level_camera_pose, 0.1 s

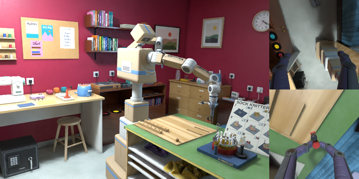R 596 524 1606, 1 100 0, 39 0 92, 12, tips 0 -9 145, 0 19 147. L 282 217 2582, 0 100 0, 50 0 -86, 126, tips 0 75 146, 0 -74 147. Base. Camera 1380, 0 19 98, 100 -2 0
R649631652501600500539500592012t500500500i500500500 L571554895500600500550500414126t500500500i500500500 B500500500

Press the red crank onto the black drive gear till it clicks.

R652625657500600500493500600000t500521489i500464481
